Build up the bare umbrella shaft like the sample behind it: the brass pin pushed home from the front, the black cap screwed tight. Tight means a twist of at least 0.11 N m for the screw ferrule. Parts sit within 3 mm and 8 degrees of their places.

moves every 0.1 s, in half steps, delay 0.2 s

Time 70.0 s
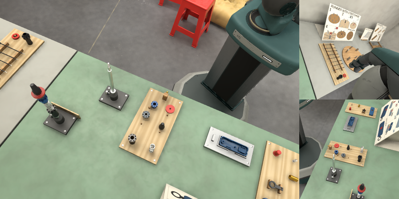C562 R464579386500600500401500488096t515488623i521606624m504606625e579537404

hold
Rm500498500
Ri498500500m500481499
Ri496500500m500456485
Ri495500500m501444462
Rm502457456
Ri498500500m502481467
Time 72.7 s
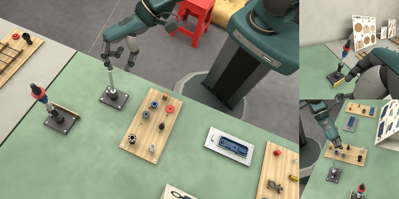C562 R489619333493591458400492499014t516526624i516566625m506544574e591533395

R533574435482502496500
R533574437482500496500
R533576439482500496500
R533576441482500496500
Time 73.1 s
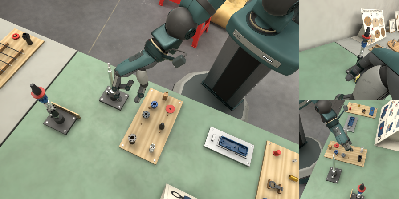C562 R496635318495584446400495501019t515523624i515570625m506544574e585537387

R531572445482502496500
R527560454486502496500
R523546464490500496500
R514528478492500498500
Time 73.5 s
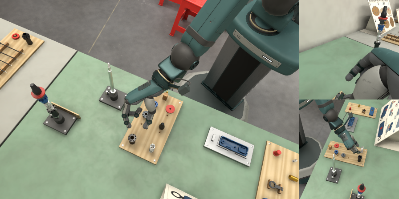C562 R503651305497577436400499502019t515523624i515570625m506544574e578545377

hold
hold
hold
R498502500
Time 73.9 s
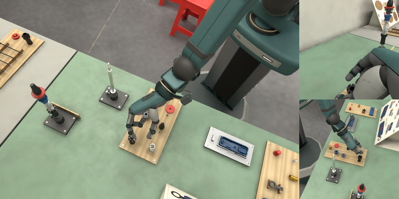C562 R505656301498574433400500503019t515523624i515570625m506544574e575549372

R486514504500502500500
R474526508500504500500
R470536509500504500500
R472540509500504500500
R482534506
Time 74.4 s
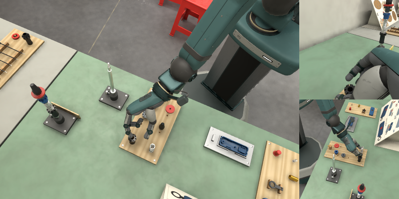C562 R502659302497574433400500504019t515523624i515570625m506544574e573551371

R494526504
R500514502
R500504502500500500500
hold
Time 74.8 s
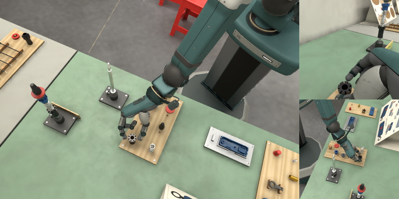C562 R498667303496574433400500506019t515523624i515570625m506544574e568557369

hold
Rt500504500i500496500
hold
Rt500504500
Rt500503500i500496500
Rt500503500i500496500
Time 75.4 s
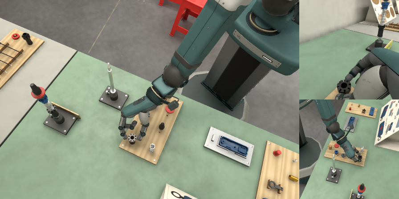C562 R498667303496574433400500506015t515526624i515568625m506544574e567557369

Rt500499500i500499500
Rt501504499i501497499m500500499
Rt501508498i501493498m500500497
R500496500t501510498i501491498
R500476500m500500497
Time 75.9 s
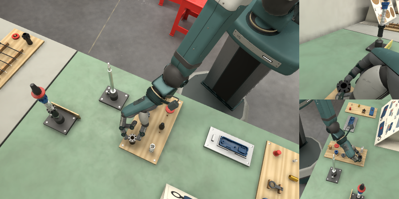C562 R498667303496574433400500506013t515527624i516566625m506544574e567557369

R500454500t500510498i501491498m500500497
R498436506i501490498m500500497
R494424514500502500500m500500497
R487418532500506500500t501510498m500500497
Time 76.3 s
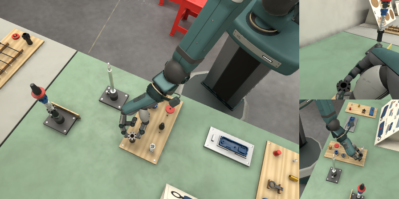C562 R498660303496574433400500506011t515528624i515565625m506544570e570554371

R479418548500510500500
R475418558500512500500m500500497
R475420560500512500500
R473420562502512500500i502490497m500500497
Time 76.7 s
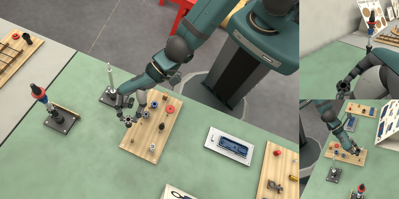C562 R495642311492574433401500512011t515529624i515565626m506544567e577544379

R473420562502512498500
R473420562500512500500
R471424563500514500500m500501499
R469440569500514500500
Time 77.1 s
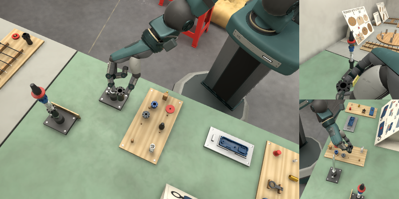C562 R489625325486574435402500521011t515528624i516565625m506544564e586536390

R469462573500514500500
R473482564500512500500
R479498550500510500500
R487504528
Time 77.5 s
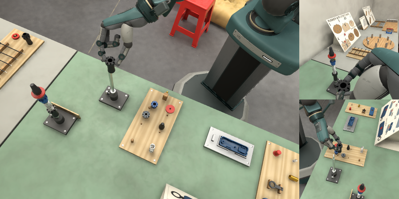C562 R483613339479574436405500531011t515528624i516565625m506545563e592533397

R494502512
hold
hold
R500508502500500500500
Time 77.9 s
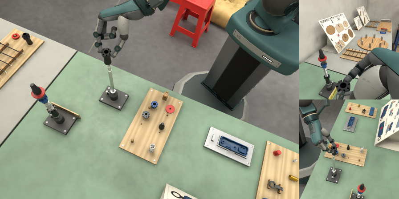C562 R480613344477574437406500534011t515528624i516565625m506545563e591533398

R500518502
R500528502
R500532502
R500532500
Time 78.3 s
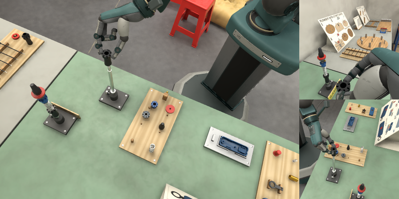C562 R480616345477574437406500535011t515528624i516565625m506545563e591533398

R500530500
R500526500
R500520500
R500526500504498498500
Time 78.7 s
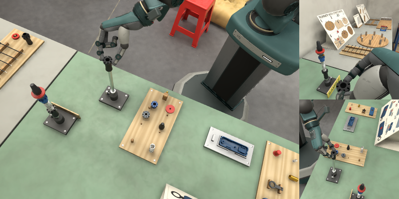C562 R480623345477574437406500535011t515528624i516565625m506545563e587534396

R500538500510494496500
R498554498516490494500
R498566498520486494500
R496572498522484494500t502509498i501492498
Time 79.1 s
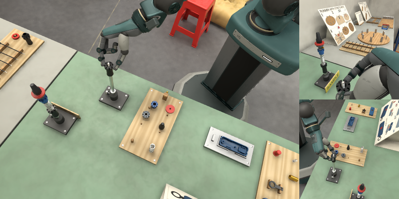C562 R480630345480578440405500532011t515528624i516565625m506545563e584536395

R496574498520484494500t502505499i500496499
R498566498518484496500t501504499i500497499m500500502
R498556498516486498500m500499503
R500540500510492498500
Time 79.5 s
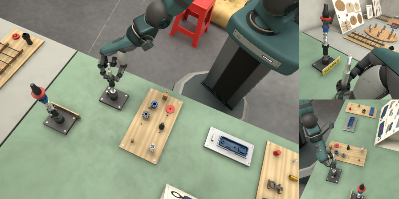C562 R480647345490587452402500520012t516528624i515565625m506545563e575542391

R500522500
R500508500
R500502500500500500500
hold
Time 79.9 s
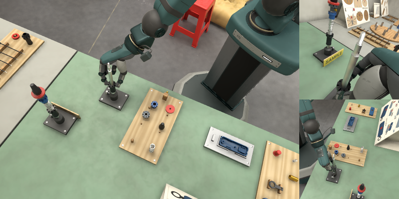C562 R480654345494590457401500515012t516528624i515566625m507544566e570545389

hold
Rt500502500i500498500
Rt500501500i500500501
Rt500498500i500502500
Rt500496500i500504500
Ri500503499
Rt500497500m500500501
Rm500499505
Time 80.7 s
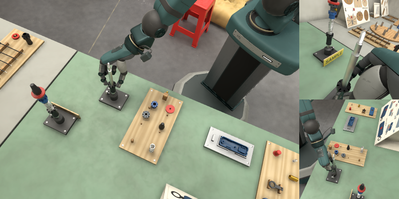C562 R480654345494590457401500515016t516525625i515569626m507544566e570546389

Rt499499500m500500506
R500486500m500500506
R500462500m500500502
R500434500m500500502
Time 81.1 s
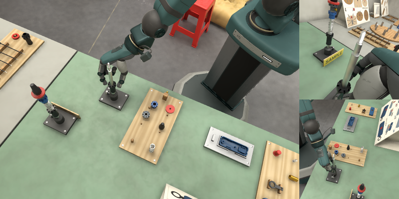C562 R480654345494590457401500515018t516523625i515570625m507543571e570546389

R500410500m500500502
R500396500
R500392500
R510408486500496500500
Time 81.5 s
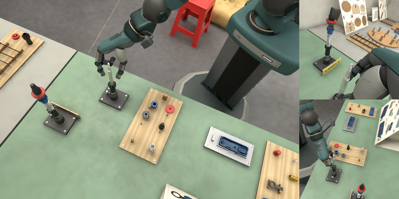C562 R480638345493590457401500515019t515523625i515570625m507543573e577540392

R531436461500492500500
R545478439500486500500
R551524427500484500500
R551554425498484500500
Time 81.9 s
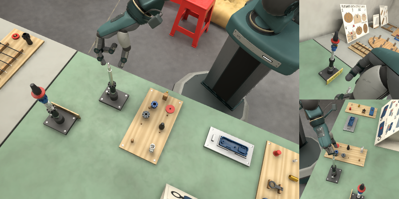C562 R484621339495590456401500510019t515523625i515570625m507543574e587535395

R553566425498484500500
R555566427498484500500
R555568427498484498500
R553568427500484498500
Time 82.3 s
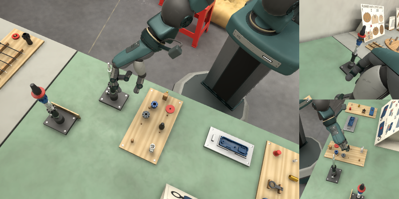C562 R496633324501590456400500498019t515523625i515570625m507543574e586536390

R553566429498484500500
R553566429498484500500
R551564431498484500500
R543554441498486500500
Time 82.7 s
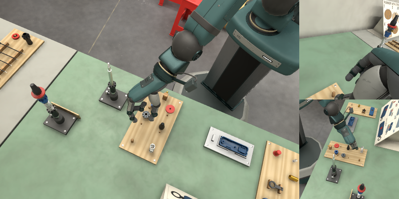C562 R507647308506589455401500486019t515523625i515570625m507543574e582541381

R535542455498490500500
R523526472498494500500
R510510486
R504502496
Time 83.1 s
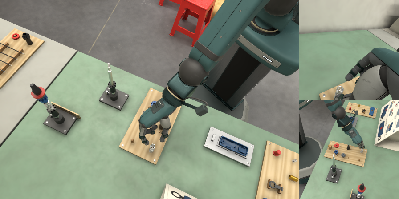C562 R516658297510589456403500477019t515523625i515570625m507543574e579547371

hold
hold
R492512498
R484526498500502500500
R486534498
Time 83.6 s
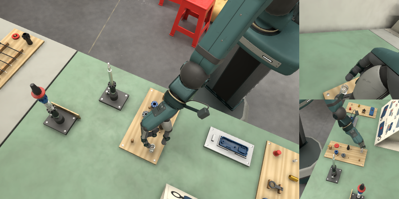C562 R516659296511589455403500477019t515523625i515570625m507543574e579548370

R496536500
R500530502
R500522500
hold
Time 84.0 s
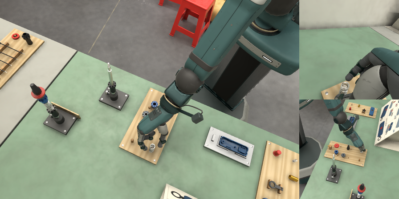C562 R514666295510589455403500477019t515523625i515570625m507543574e575552367

hold
hold
R498500502
hold
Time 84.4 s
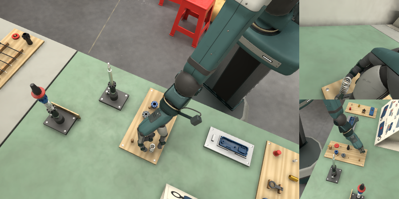C562 R514669295510589455403500477019t515523625i515570625m507543574e574553366

R500500500
Rt500506500i500496500
hold
Ri500496500
Rt500505500i500496500
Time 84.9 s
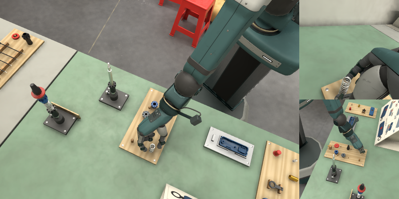C562 R514669296510589455403500477018t515524625i515570625m507543574e574554366

Rt500505500i500496500
Ri500496500
Rt500505500i500496500
Rt500505500i500496500
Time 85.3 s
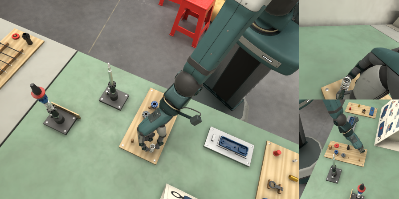C562 R514669296510589455403500477008t515531625i515565625m507543574e574554366

Rt500501500i500497500
Rt500504499i501496499
Rt500507497i501493497m500500497
Rt501511496i502490497
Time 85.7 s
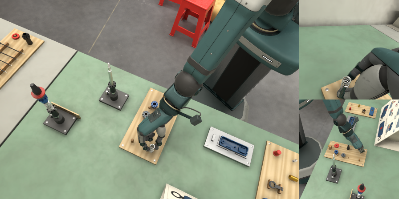C562 R514669296510589455403500477004t515534625i515562626m507543574e574553366

R500488500m500500497
R500466500t501511497m500500497
R498446504t501510497i501490497m500500497
R496434508m500500497
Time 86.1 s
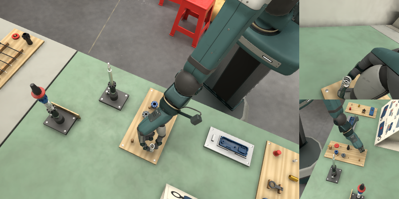C562 R514667295510589455403500477002t515535624i516561625m507544571e575553366

R488428520502504498500
R471426539500510498500m500500497
R461428555500512500500
R457432563500514500500
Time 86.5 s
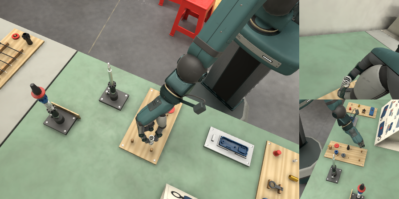C562 R512652299509589455402500480002t515535624i515561625m507544568e580546373

R455434565500514500500m500500497
R453436567500516500500
R451436567500516500500
R453436567502514500500m500501499
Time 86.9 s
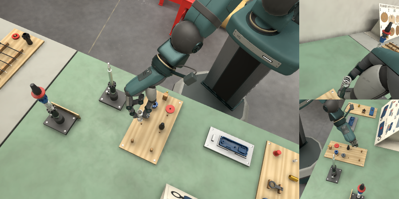C562 R503637312504589454400500491002t515535624i515561625m507544565e584539383

R453434569502514500500
R453436569500516500500
R451444569500516500500
R451458571500516500500
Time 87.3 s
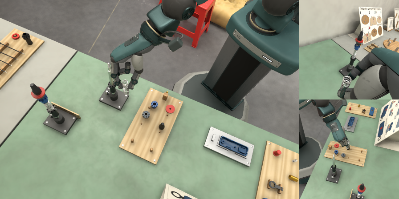C562 R492623327499589454400500503003t515535624i515561625m507545563e588535391

R455476565500514500500
R463492553502510500500
R475502536502506500500
R490502516500504500500
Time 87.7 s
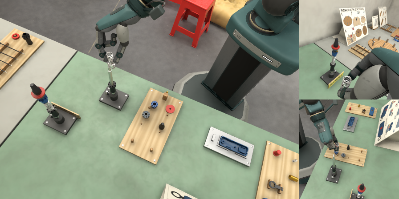C562 R482615341494589455401500514003t515535624i515561625m507545563e589534396

hold
hold
hold
R500508502
R502516502
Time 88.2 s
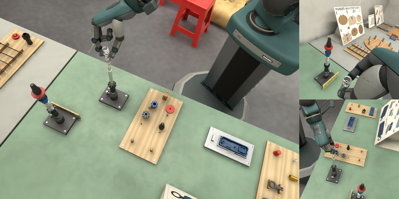C562 R480615344493589455401500516003t515535624i515561625m507545563e588534396

R502524500
R502530500
R500534500
R500532500
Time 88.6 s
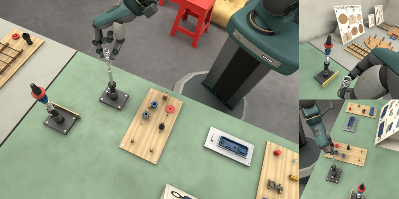C562 R481618344493589455401500516003t515535624i515561625m507545563e587535396

R500526500
R500522500
R500522500
R500532502
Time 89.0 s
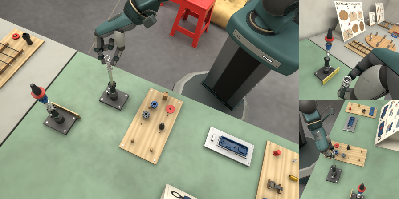C562 R481625344493589455401500516003t515535624i515561625m507545563e584536395

R500548500
R502562500
R500564500
R500556500
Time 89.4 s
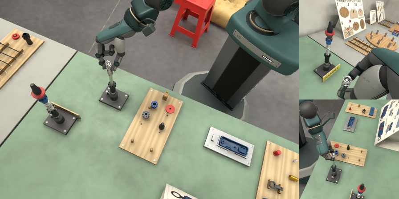C562 R481632344493589455401500516003t515535624i515561625m507545563e581538394

R500540502
R500522502
R500510500
hold
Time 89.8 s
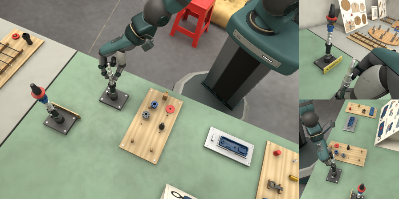C562 R481644344493589455401500516003t515535624i515561625m507545563e575541391

hold
Rt501507498i501492498
Rt500502499i500497499
Rt500499500i500501500
Rt500497500i500503500
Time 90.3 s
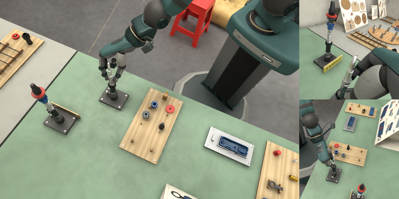C562 R481645344493589455401500516003t515535624i515561625m507545563e574542391

Rt500495500i500505500
Rt500489500i500509500m500500502
Rt500491500i500506500m500499507
Rt500494500m499499509
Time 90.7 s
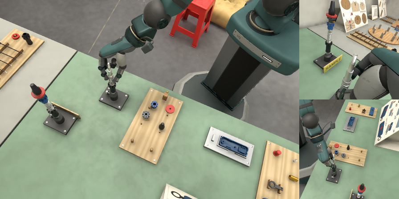C562 R481646344493589455401500516007t515532624i515564625m507545563e574542391

hold
Rm499500505
R500496500m500500502
R500476500m500500502
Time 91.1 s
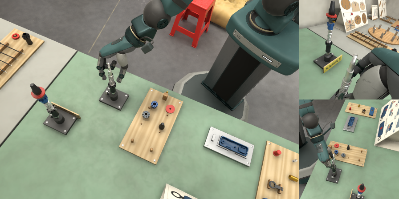C562 R481646344493589455401500516018t515524624i515570625m506543571e574542391

R500452500
R500430500
R502416500
R514408498500498500500
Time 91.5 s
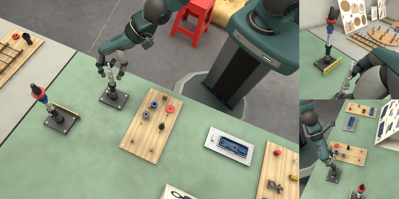C562 R480640344493589455401500516019t515523624i515571625m506543574e577540392

R530412495
R556466489496496502500
R574528483496496502500
R570568483496494500500
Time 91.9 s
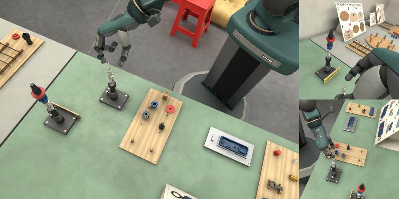C562 R484621344493589455401500515019t515523624i515571625m506543574e588534396

R560588485496496500500
R556596487496496500500
R554598487496496500500
R554596487496496500500
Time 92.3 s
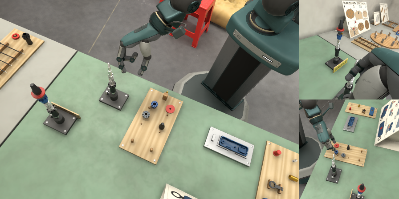C562 R498633341494587451401499512019t515523624i515571625m506543574e592533396

R554594489496496500500
R550586491498496500500
R544574491498496500500
R536556491498496500500
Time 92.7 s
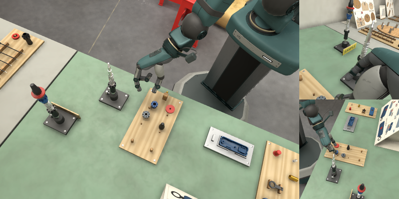C562 R510654338495586449400499509019t515523624i515571625m506543574e584537389

R530540493498496500500
R520520496
R506506498
hold
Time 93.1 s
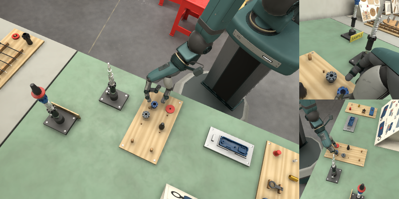C562 R518667337497585447400499505019t515523624i515571625m506543574e577543383

R500500498
hold
hold
R492506500
R486512500500502500500
